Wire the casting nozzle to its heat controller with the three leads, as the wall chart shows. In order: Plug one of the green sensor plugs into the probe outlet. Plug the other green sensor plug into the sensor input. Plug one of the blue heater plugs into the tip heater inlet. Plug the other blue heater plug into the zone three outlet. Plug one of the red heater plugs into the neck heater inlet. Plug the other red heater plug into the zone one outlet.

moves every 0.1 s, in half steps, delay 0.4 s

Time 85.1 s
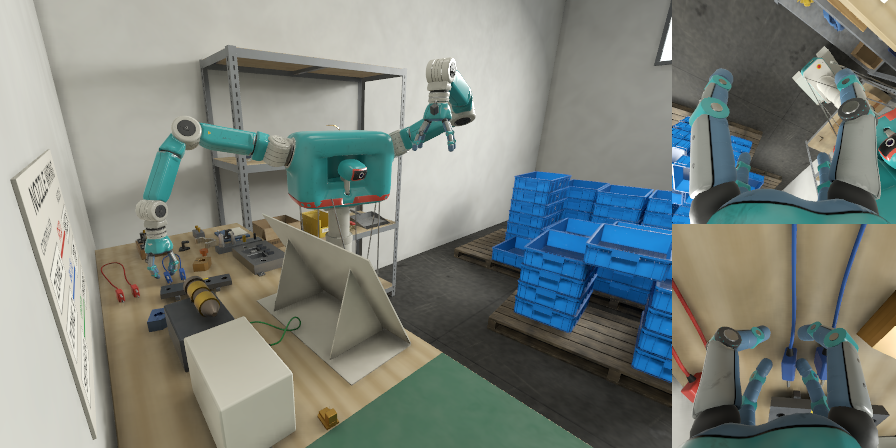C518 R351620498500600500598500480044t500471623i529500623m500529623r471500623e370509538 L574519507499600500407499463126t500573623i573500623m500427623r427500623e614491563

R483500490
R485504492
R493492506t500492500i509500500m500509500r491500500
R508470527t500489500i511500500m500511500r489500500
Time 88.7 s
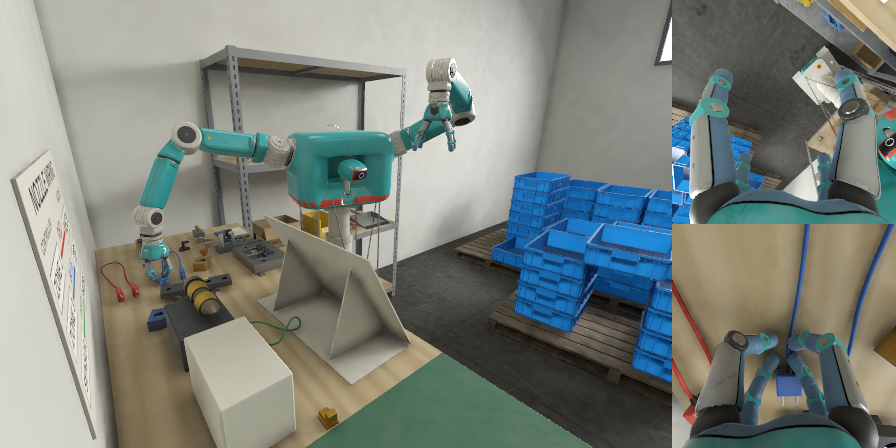C518 R347625499497600506598505479028t500478623i520500622m500519622r479500622e371513534 L574519507499600500407499463126t500573623i573500623m500427623r427500623e614491563

R502500499t500501500r500500499
Rm500505501r501500499
hold
R500494500m500503501r501500500
R501484502
R501470502m500499499
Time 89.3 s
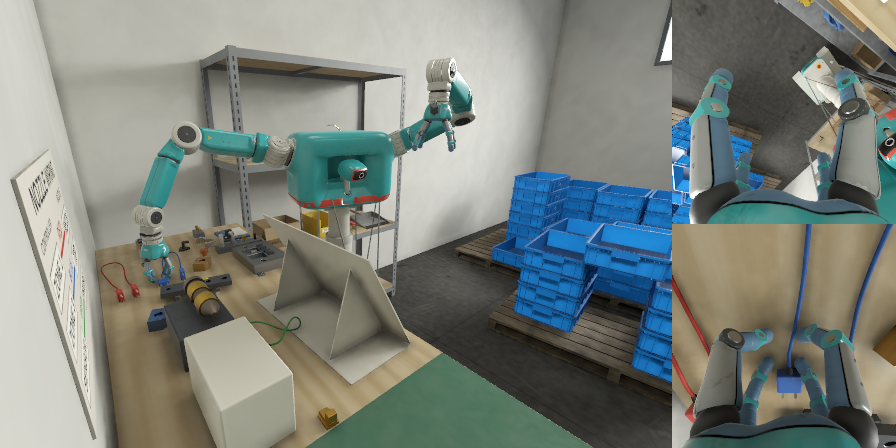C518 R347624499497600506598505479039t500475623i525500623m500528624r474500623e371513534 L574519507499600500407499463126t500573623i573500623m500427623r427500623e614491563

R501460502m500496499
R500450500m500495499
R500448500m500496499
R501466502
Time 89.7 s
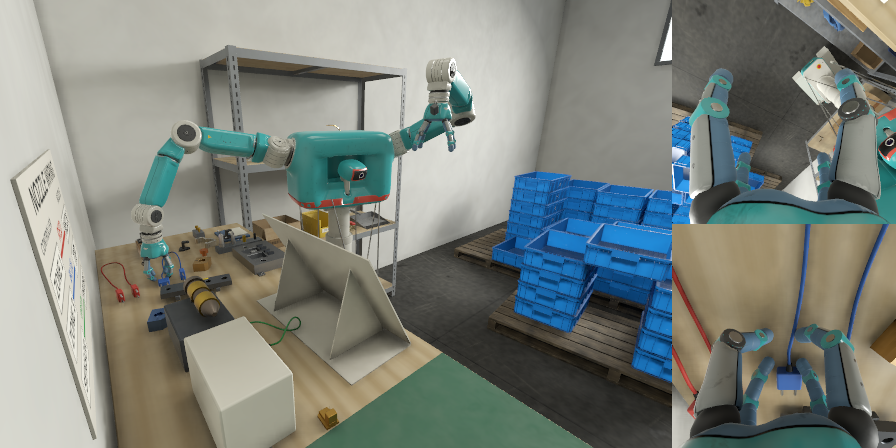C518 R347623499497600506598505479041t500475623i525500623m500530625r475500623e371512535 L574519507499600500407499463126t500573623i573500623m500427623r427500623e614491563

hold
R500498500
hold
R500500500t500496500i504500500m500504500r496500500
